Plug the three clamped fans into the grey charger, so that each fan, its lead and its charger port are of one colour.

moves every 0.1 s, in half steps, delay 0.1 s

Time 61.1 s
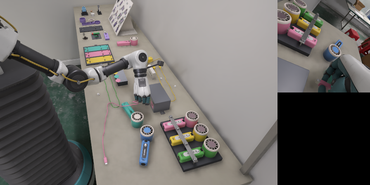C541 R513661419506600501513500401001t518533608i519552609m506545563r490542556l478542551e434619407

R472446538503472490500
R470450540503468490500
R470452542503466490500
R472454542504468488500
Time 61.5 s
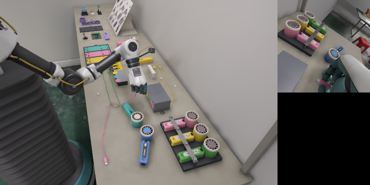C541 R508650427512599505533501406001t518533608i519552609m506545563r490543556l478542551e426624408

R472458538503470490500
R480466529501478492500
R487478518501486494500
R493488509
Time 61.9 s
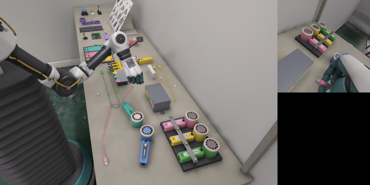C541 R503643434517598510551500414001t518533608i519552609m506545563r490543556l478542551e420626410

R496494501
hold
hold
R497496504500494500500
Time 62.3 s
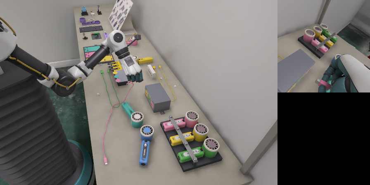C541 R503643435517598510551500414001t518533608i519552609m506545563r490543556l478542551e420626410

R499494506500488500500
R500494512500478500500
R502492516498470500500
R501492520498466500500
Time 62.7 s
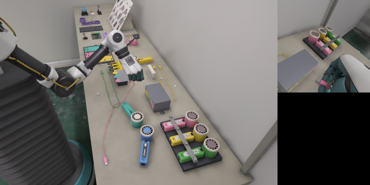C541 R504642438515598512565499424001t518533608i519552609m506545563r490543556l478542551e419627409

R501492520500464500500
R501492520500462500500
R501490520500462500500
R503490523498462500500
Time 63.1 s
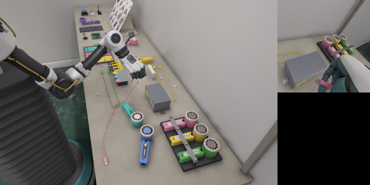C541 R504641442511598515581500442001t518533608i519552609m506545563r490543556l478542551e418628407

R503490523498462500500
R501492520498462500500
R501492520500462500500
R501492522500462500500
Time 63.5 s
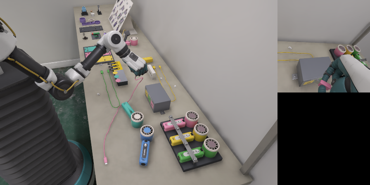C541 R505640447506598516595499470001t518533608i519552609m506545563r490543556l478542551e419628405

R503490523500462500500
R503490521500462500500
R503490521500462500500
R501490522498462500500
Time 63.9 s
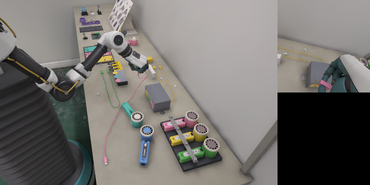C541 R506639451502599517600499493001t518533608i519552609m506545563r490543556l478542551e422628403

R503490523498464500500
R501490522500464500500
R501490522500462500500
R503490523500462500500
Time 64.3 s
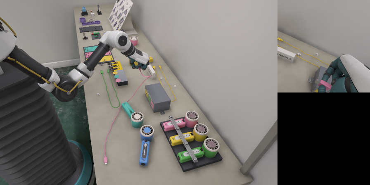C541 R507638455497599516598499520001t518533608i519552609m506545563r490543556l478542551e425626401

R503490523500462500500
R501492520500464500500
R501492518500466500500
R500492514500476500500
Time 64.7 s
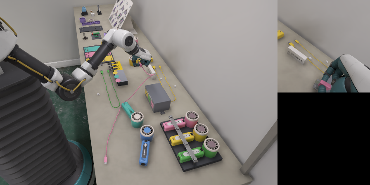C541 R507637460493599514589500545001t518533608i519552609m506545563r490543556l478542551e430624400

R501492510500484500500
R497496506500492500500
hold
hold
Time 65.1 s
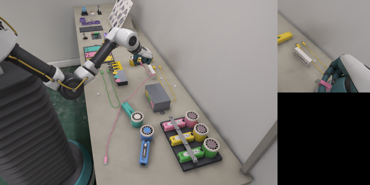C541 R508636461492599513586500552001t518533608i519552609m506545563r490543556l478542551e431623400

hold
R498500502500506500500t501515490i504483487
R495506503500512500500t501514491i504484488
R495516507500520502500i504485489
R495524509500530502500t501513492
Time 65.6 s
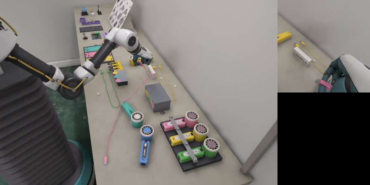C541 R508638461492599514588500547001t518533608i519552609m506545563r490543556l478542551e429624402

R494528511499536504500i503485489
R492530511499538504500
R492530511497538504500i503486490
R492532513497538504500t501512493
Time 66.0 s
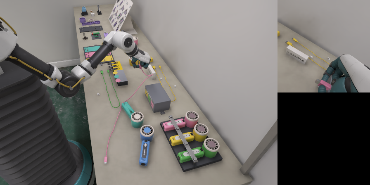C541 R507644464493599516597503523000t518533608i519552609m506545563r490543556l478542551e424625409

R494530513500538502500
R494530513500538502500
R494530511499538504500
R494530511499536504500
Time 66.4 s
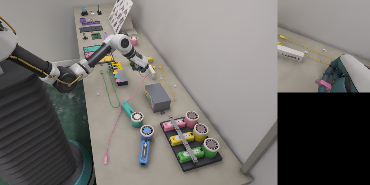C541 R506651466495598517600506496000t518533608i519552609m506545563r490543556l478542551e420624415

R492532511499536504500
R494532511499536504500
R494536513499532504500
R498540514501526506500
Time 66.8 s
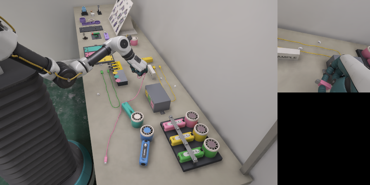C541 R505659469496598518595509470000t518533608i519552609m506545563r490543556l478542551e419622421

R500550514503518508500
R502556514505510509500
R504560515504504511500
R504556515505500509500
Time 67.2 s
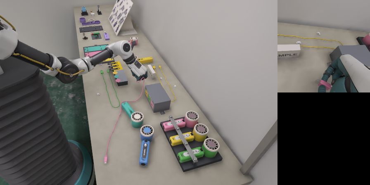C541 R506671472492598520590516460000t518533608i519552609m506545563r490543556l478542551e423618424

R503544510503500505500
R501530506502500502500
R499516504
R498508502
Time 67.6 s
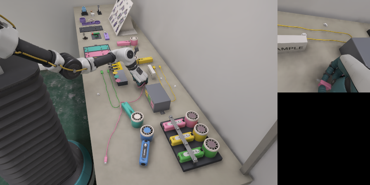C541 R507680474488597522589520460000t518533608i519552609m506545563r490543556l478542551e426614426

hold
R498498500
hold
hold
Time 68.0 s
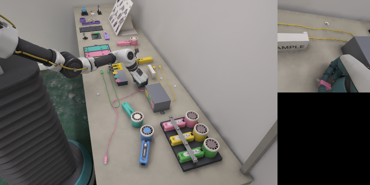C541 R507681475488597522589520460000t518533608i519552609m506545563r490543556l478542551e426614426

hold
Rt500506496i501492495
R498496500498500498500t499500500i500499500
R498496500497500493500t500498500i500502500
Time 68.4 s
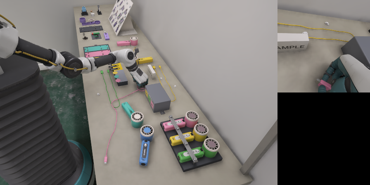C541 R507681474489597521590519460001t518533608i519552609m506545563r490543556l478542551e426614426

R498496500497500493500t500495501i500504500
R500496500497500492500t500490499i499514499m500500502r500499502l500499501
R502496498497500492500t499488499i498518498m500500506r501497503l501497503
R505498497497500492500t499494498i499512498r500498506l500499504
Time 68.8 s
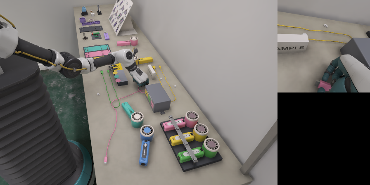C541 R508681474494598519591514460016t518523608i518565609m506545565r490542557l478541552e425615427

R507498495497500493500t499502499i499504499m500500506r500499504l500499503
R509496495m500499505r500500503l500500506
R511496494m500499505r500500502
R511496494r500500502
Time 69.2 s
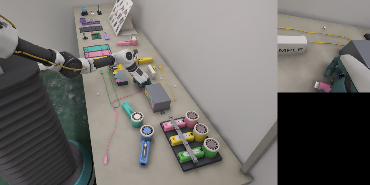C541 R510681473497598518591511460016t517525607i517569608m506544572r490540562l478539558e426614427

R511494494500500498500r500500502
R507488495499500496500r500500502
R503484496499500496500r500500503
R495480495501500494500t501503499i501496499r500500501
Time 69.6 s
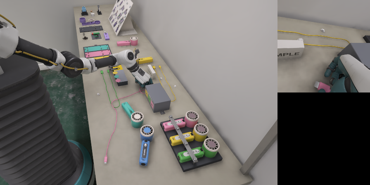C541 R512680472498598517591509460016t517525607i517569608m506543574r490540565l478540559e426614426

R487478490505500493500t501507497i501493497m500500497r500500498l501500498
R479468479510500489500t500502499i500498499m499500500r500500501l501499500
R476456472514502488500t500499501i500502501m500500501
R471450465516502484500r500500502
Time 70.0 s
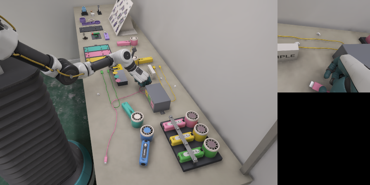C541 R509674469505597524591505460011t517529605i518565607m506543573r490540566l479539559e419623419

R471450465518500485500t500498501l500500501
R476460472514500486500
R485470482509500491500
R491484493505500495500
